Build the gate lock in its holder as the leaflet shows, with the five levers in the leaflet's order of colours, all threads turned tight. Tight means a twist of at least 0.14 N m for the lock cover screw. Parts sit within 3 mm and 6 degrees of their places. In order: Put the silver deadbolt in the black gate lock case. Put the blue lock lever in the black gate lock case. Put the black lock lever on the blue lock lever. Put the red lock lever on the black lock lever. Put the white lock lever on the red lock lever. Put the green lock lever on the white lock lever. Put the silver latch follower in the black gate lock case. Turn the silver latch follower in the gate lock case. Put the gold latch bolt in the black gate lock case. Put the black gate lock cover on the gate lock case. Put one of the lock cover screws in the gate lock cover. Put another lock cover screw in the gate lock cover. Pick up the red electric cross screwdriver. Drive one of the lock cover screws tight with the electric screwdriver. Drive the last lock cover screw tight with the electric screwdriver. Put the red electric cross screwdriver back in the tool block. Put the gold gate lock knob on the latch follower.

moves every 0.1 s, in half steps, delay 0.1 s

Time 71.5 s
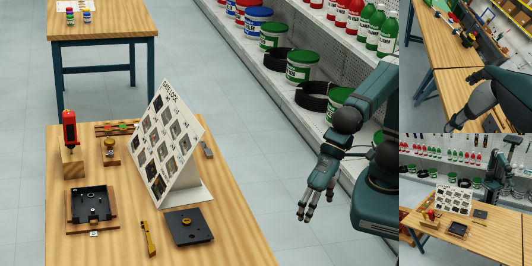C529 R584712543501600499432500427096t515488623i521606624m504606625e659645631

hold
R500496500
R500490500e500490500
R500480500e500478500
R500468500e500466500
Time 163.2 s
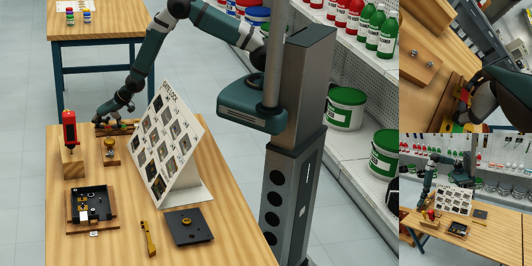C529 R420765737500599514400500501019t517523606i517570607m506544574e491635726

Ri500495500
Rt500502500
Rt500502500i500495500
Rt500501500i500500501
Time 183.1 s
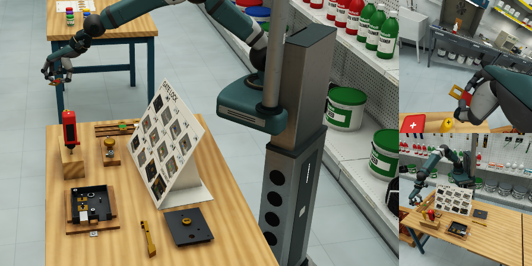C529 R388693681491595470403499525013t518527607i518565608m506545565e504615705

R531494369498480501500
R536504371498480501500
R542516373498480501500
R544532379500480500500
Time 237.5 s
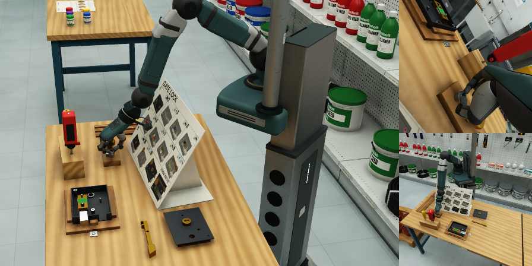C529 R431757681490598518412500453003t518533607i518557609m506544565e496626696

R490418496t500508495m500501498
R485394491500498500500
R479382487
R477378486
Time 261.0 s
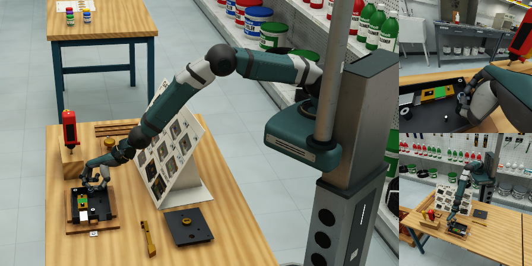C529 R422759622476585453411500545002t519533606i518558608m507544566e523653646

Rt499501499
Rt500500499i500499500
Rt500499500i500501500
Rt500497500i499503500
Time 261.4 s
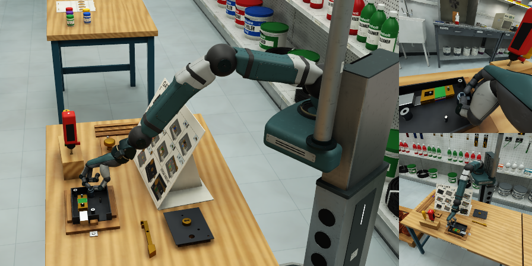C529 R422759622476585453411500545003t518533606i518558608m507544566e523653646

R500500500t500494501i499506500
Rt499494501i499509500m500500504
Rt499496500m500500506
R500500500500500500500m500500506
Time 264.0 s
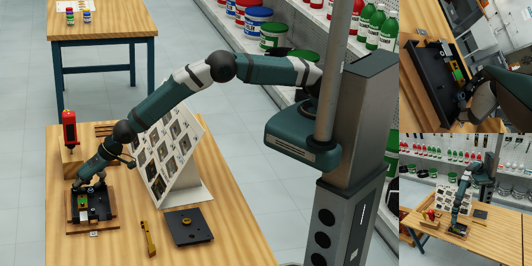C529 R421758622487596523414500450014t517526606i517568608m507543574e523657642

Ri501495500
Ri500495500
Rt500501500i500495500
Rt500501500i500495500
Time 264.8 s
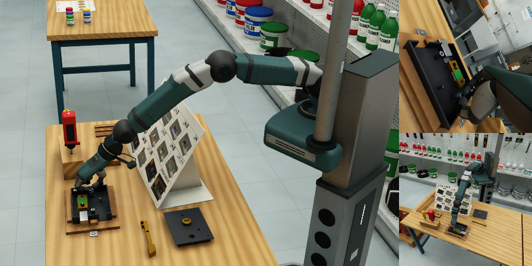C529 R421758622487596523414500450003t517532607i519556609m507543574e523657642

Rt501503497i501497497m500500497
hold
Rt501503498m500500497
Rm500500497
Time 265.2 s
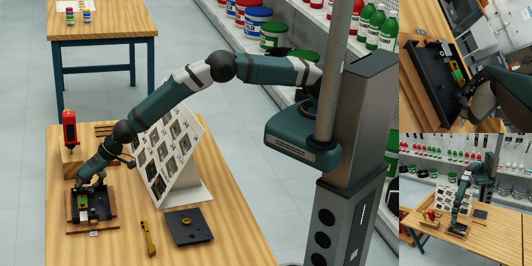C529 R421758622487596523414500450003t518533606i519557608m507543572e523657642

hold
Ri500496498m500500497
R501502502492512497500
R499502503482524493500m500500497
R500502504472540490500
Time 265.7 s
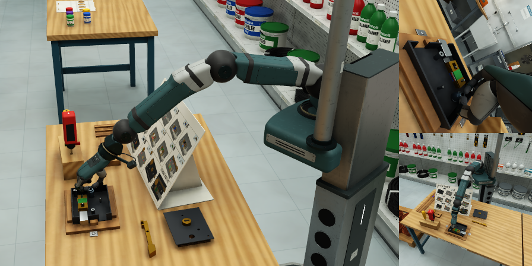C529 R421758622488597521412500452002t518533606i518557608m507543568e523657642

R501502506464550487500
R501502506461556490500
R501504506458556494500
R502504506458556498500
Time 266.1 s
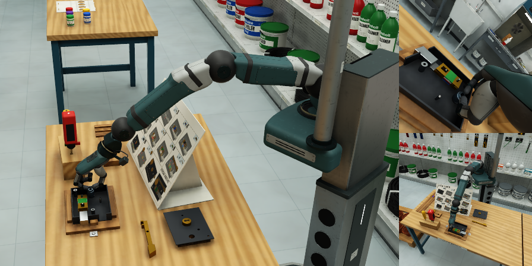C529 R422758623499600499401499485002t518533607i518557608m507543566e523657644

R505504507456554504500
R505506507456552508500
R504506505455548513500
R503506503462538512500
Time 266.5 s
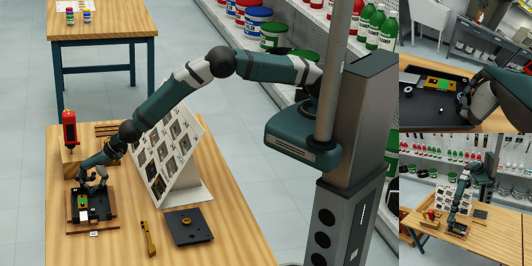C529 R422759622491595469403499525002t518533607i518557608m507543566e523654645

R503504503472526510500
R503504501485514506500
hold
R500502500
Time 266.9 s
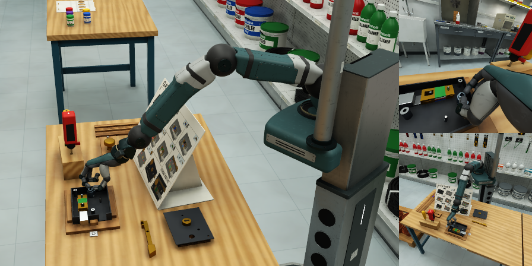C529 R422759622476585453411500545002t518533606i518557608m507543566e523653646

hold
Rt500501499i501497498m500501499
R500502500500500500500i500499500m500501500
Rt500499500i500501500m500499500
Rt500496500i500503500m500499501
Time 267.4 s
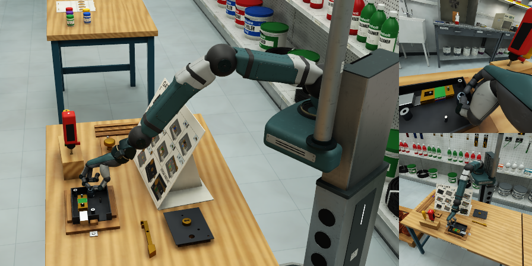C529 R422759622476585453411500545003t519533606i519558608m507544565e523653646

Rt499494501i499506500
Rt499493500i499510499m500500504
Rt499496500m500500506
Ri499504500m500500506
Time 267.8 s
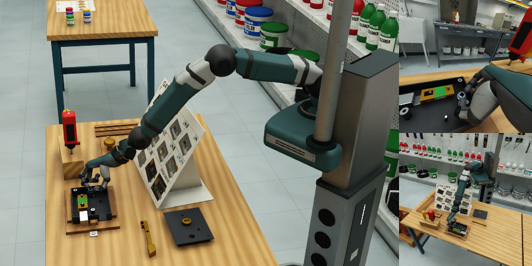C529 R422759622476585453411500545010t518528607i518563608m507543567e523654646

Rm499500504
Ri500502501
Ri500502500m500501502
hold
Ri499503500
R500498500502498499500
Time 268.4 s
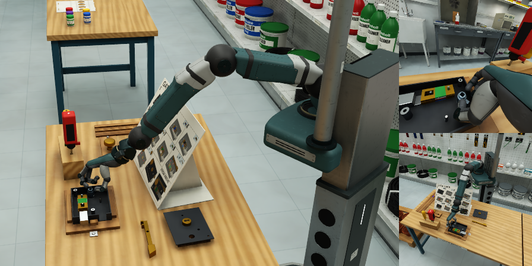C529 R422759622476585453411500545014t517526606i518566607m506544574e523653646

R498498501507494497500i499503501
R496498502515486494500
R496496500527474491500
R496496500536464487500
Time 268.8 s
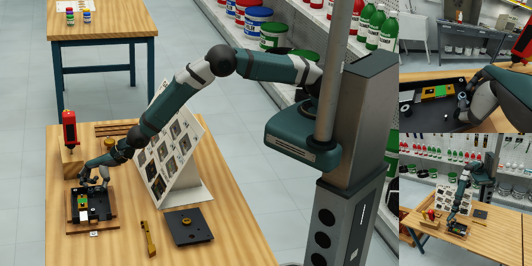C529 R422759622480588456409499541014t517526606i517567607m507544574e523654646

R497496497538458488500
R498496494535458491500i500499500
R498498496529464496500
R497498499519474498500
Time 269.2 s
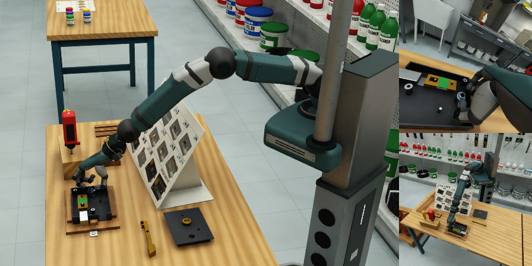C529 R422759623497597478401500513016t517526606i517569608m507544574e523656645

R499498498511488500500
hold
R500500500500500500500i500499500
hold
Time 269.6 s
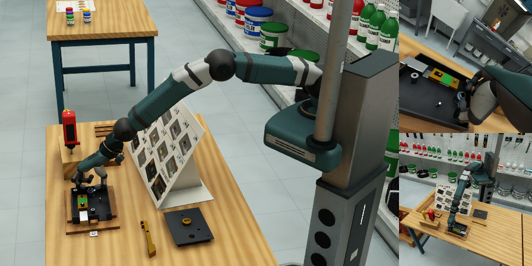C529 R422759623500599487400500501015t517526606i517568608m507544574e523657644

Rt500505500i501495500
Ri501495500
Ri501495500
Ri500495500
Rt500501500i500495500
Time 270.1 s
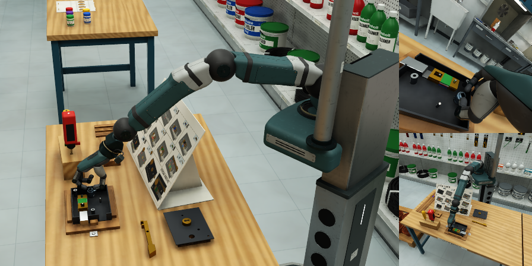C529 R422759623500599487400500501008t518531606i518563608m507544574e523657644

Rt500502500i500495500
Rt500503500i501494500
Rt500504500i501494500
Rt500499500i500499499
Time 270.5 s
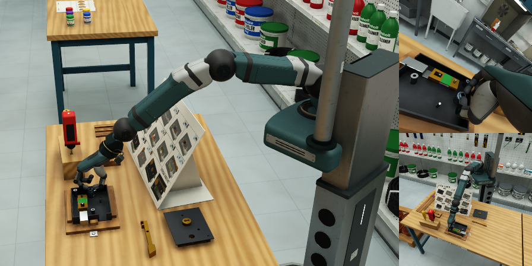C529 R422759623500599487400500501003t517532607i518557609m507544574e523657644

Rt501502498i501497497m500500498
Rm500500497
Rt501504498i501496498
Rm500500497
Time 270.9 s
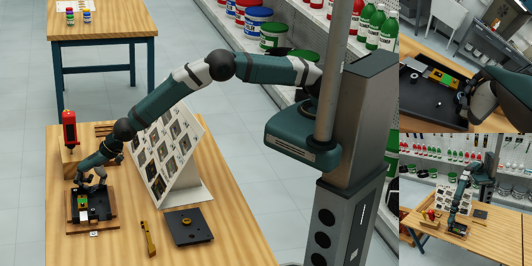C529 R422759623500599487400500501003t518533607i519558608m507544572e523657644

Rm500500497
Rt500503498m500500497
hold
R501500502494508501500m500500497
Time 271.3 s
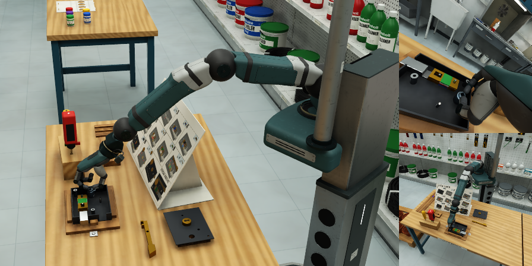C529 R422759623500599487400500501003t518533607i519558608m507544569e523657644

R501502502486518502500
R503502503476532504500
R504502505467540505500
R504504505463542509500
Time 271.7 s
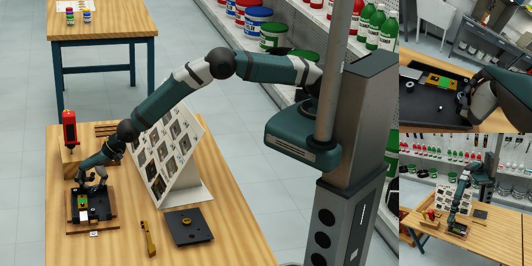C529 R422759622495596474402499518003t518533607i519558609m507544566e523655645

R505504502462540512500
R505502502470530511500
R503502501478520509500
R501502502489510505500
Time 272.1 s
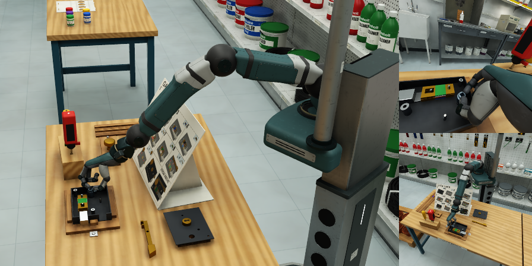C529 R422759622479587455409500542003t518533606i519558609m507544566e523653646

R500500500496504502500
hold
R500500500
Rt500502499i500497498m500500499
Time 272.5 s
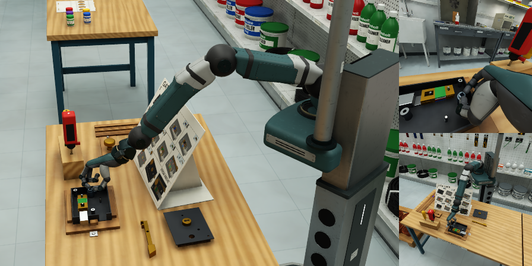C529 R422759622476585453411500545003t518533606i519558609m507544566e523653646

Rt500501500i500499500
Rt500499500i500501500m500500501
Rt500496501i500504500m500500501
Rt500494501i500506500
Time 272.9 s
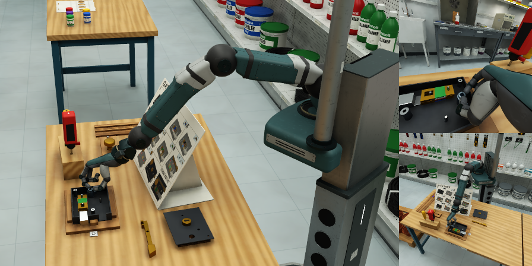C529 R422759622476585453411500545003t518533607i519558609m507544566e523653646

Rt500493501i499510500m500500503
Rt500496500m500499505
Rt500499499i499504499m500500506
hold
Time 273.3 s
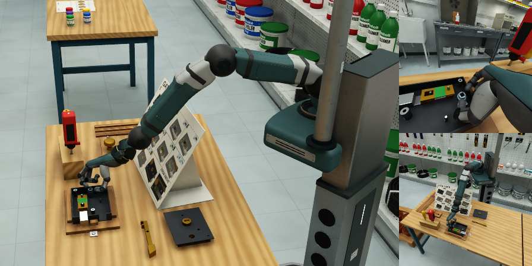C529 R422759622476585453411500545014t518526607i518567608m507543570e523653646

Rm500500503
Ri499501500
hold
Ri499502500
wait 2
R499498503506496498500
R498498501513490495500
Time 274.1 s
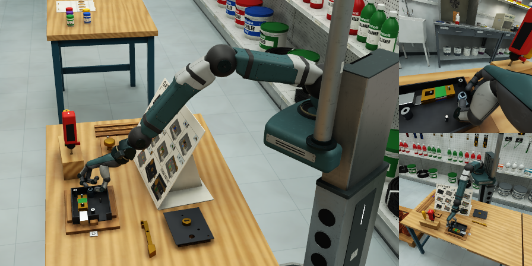C529 R422759622476585453411500545014t518527607i517567607m507543574e523654646

R498496501522480491500
R497496499528474488500i499502501
R497496499525476492500
R497498499517482495500i500499500
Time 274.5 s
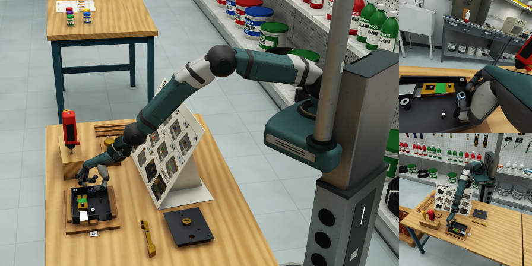C529 R422759622487592463406500533014t518527607i517568608m507543574e523654645

hold
hold
R502500499500500500500
hold
R500500500t500505500i501495500
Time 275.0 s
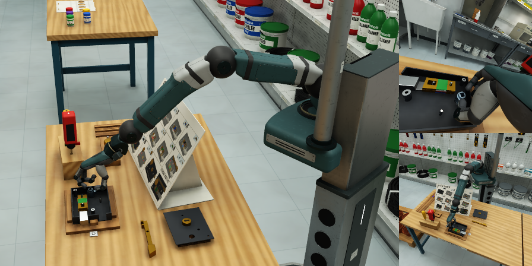C529 R422759622492595469403500525014t518527607i517568608m507543574e523655645

hold
Ri501495500
Ri500495500
Rt500501500i500495500
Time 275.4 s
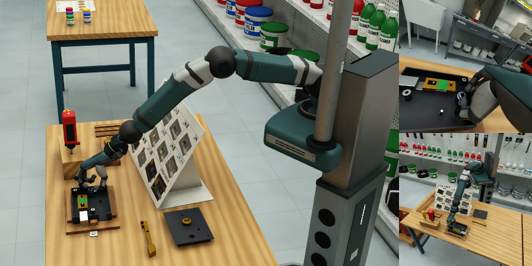C529 R422759622492595469403500525007t518531607i518563608m507543574e523655645

Rt500501500i500495500
Rt500503500i501495500
Rt500504500i501495500
Rt500500499i500499500
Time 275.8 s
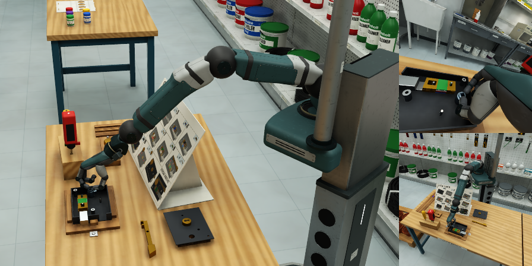C529 R422759622492595469403500525003t518533607i518558608m507543574e523655645

Rt500502498i500497498m500500499
Rm500500497
Rt501504498i501496498
Rm500500497
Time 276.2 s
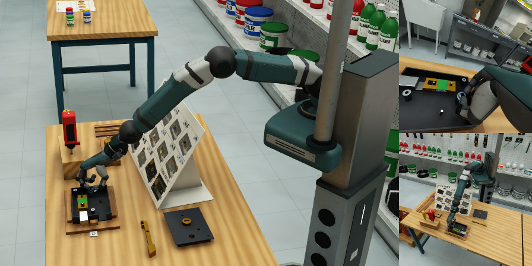C529 R422759622492595469403500525003t518533607i518557608m507543572e523655645

Rm500500497
Rt500503498m500500497
hold
R500500500494506502500m500500497
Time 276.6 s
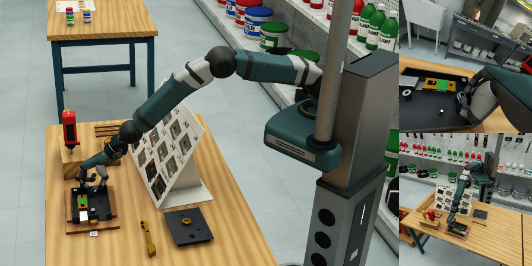C529 R422759622492595469403500525003t518533607i519558608m507543569e523655645

R503500501489512505500
R503502503479522507500
R503502503473528509500
R503502501476524510500
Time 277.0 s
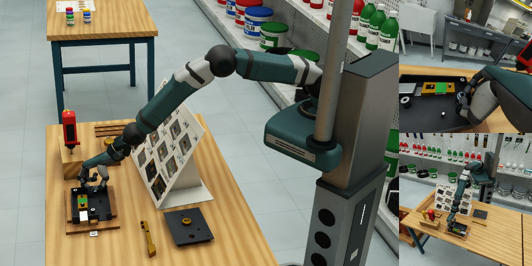C529 R422759622484590460407500536003t518533607i519558609m507543566e523654645

R503502501483516507500
R503500501491508504500
R500500500
hold
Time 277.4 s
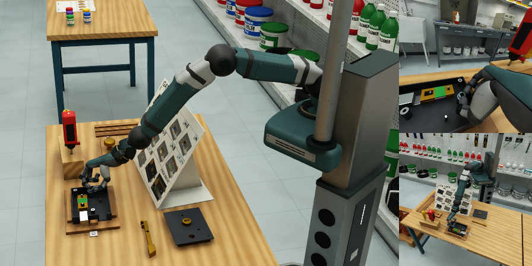C529 R422759622476585453411500545003t518533607i519558609m507543566e523653646

hold
Rt500502499i500496498m500501499
Rt500501500i500499500m500500499
Rt500499500i500501500m500499500
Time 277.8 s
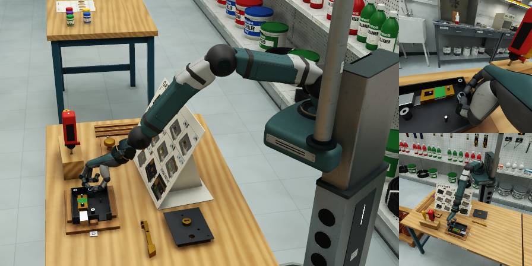C529 R422759622476585453411500545003t518533607i518558609m507544566e523653646

Rt500496500i500504500m500499501
Rt500494500i500506500m500500501
Rt500493500i499510500m500500504
Rt500496500i499507499m500500506
